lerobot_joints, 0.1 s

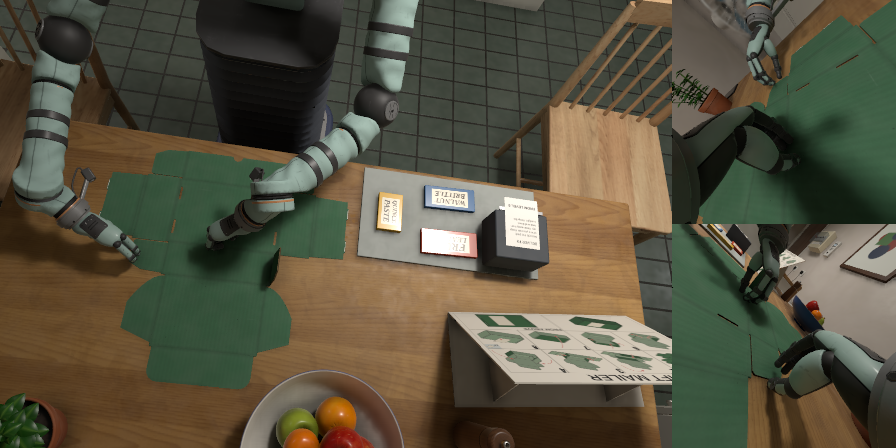R joints 45 32 -22 52 114 -65 -58, 609 -204 18, 17 30 -94, 45 83 34, 16, tips 12 25 105, 18 54 106, 3 53 105. L joints 50 13 -36 67 67 -67 -3, 555 -17 16, 1 -3 -100, -52 85 -3, 15, tips 12 -26 104, 18 -54 105, 3 -54 105. Torso joints 234. Base. Camera 849 133 977, -35 8 -93, -11 99 12
{"right_j1.pos": 44.5, "right_j2.pos": 32.2, "right_j3.pos": -21.5, "right_j4.pos": 52.2, "right_j5.pos": 114.3, "right_j6.pos": -65.3, "right_j7.pos": -58.1, "right_grip.pos": 20, "right_thumb_x.pos": 12.5, "right_thumb_y.pos": 25.0, "right_thumb_z.pos": 104.6, "right_index_x.pos": 17.7, "right_index_y.pos": 53.8, "right_index_z.pos": 105.6, "right_middle_x.pos": 3.5, "right_middle_y.pos": 53.4, "right_middle_z.pos": 105.5, "left_j1.pos": 50.2, "left_j2.pos": 12.9, "left_j3.pos": -36.1, "left_j4.pos": 67.5, "left_j5.pos": 66.8, "left_j6.pos": -67.4, "left_j7.pos": -3.0, "left_grip.pos": 19, "left_thumb_x.pos": 12.2, "left_thumb_y.pos": -25.8, "left_thumb_z.pos": 104.4, "left_index_x.pos": 17.8, "left_index_y.pos": -53.9, "left_index_z.pos": 105.0, "left_middle_x.pos": 3.3, "left_middle_y.pos": -53.7, "left_middle_z.pos": 105.0, "t1.pos": 233.5, "forward.pos": 0.0, "left.pos": 0.0, "turn_left.pos": 0.0}

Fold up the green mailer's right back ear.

{"right_j1.pos": 45.0, "right_j2.pos": 31.9, "right_j3.pos": -21.5, "right_j4.pos": 51.2, "right_j5.pos": 114.4, "right_j6.pos": -65.5, "right_j7.pos": -58.5, "right_grip.pos": 20, "right_thumb_x.pos": 12.4, "right_thumb_y.pos": 25.1, "right_thumb_z.pos": 104.8, "right_index_x.pos": 17.7, "right_index_y.pos": 54.0, "right_index_z.pos": 105.6, "right_middle_x.pos": 3.5, "right_middle_y.pos": 53.3, "right_middle_z.pos": 105.5, "left_j1.pos": 49.6, "left_j2.pos": 12.5, "left_j3.pos": -36.1, "left_j4.pos": 66.0, "left_j5.pos": 66.6, "left_j6.pos": -65.3, "left_j7.pos": -5.2, "left_grip.pos": 24, "left_thumb_x.pos": 14.2, "left_thumb_y.pos": -21.8, "left_thumb_z.pos": 105.5, "left_index_x.pos": 17.8, "left_index_y.pos": -54.0, "left_index_z.pos": 105.0, "left_middle_x.pos": 3.3, "left_middle_y.pos": -53.8, "left_middle_z.pos": 104.9, "t1.pos": 232.8, "forward.pos": 0.0, "left.pos": 0.0, "turn_left.pos": 0.0}
